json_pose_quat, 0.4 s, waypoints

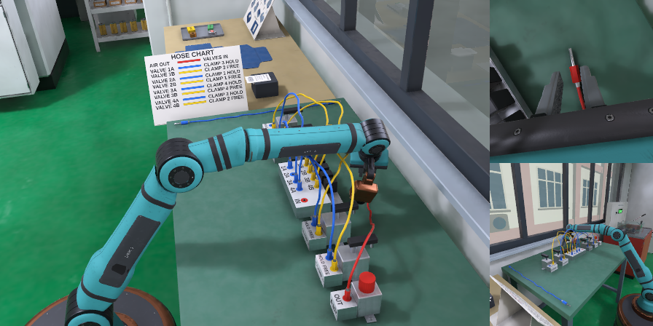R 807 575 59, -8 45 -89, 99 16 0, 25. Base. Camera 939 -778 1001, -31 77 -55, 94 34 -7
{"arm": {"position": [0.807, 0.575, 0.059], "rotation": [0.181, -0.630, -0.740, -0.152], "gripper": 0.025}, "base": [0.000, 0.000, 0.000]}

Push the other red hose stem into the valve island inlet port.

{"arm": {"position": [0.810, 0.574, 0.017], "rotation": [0.178, -0.627, -0.743, -0.149], "gripper": 0.026}}
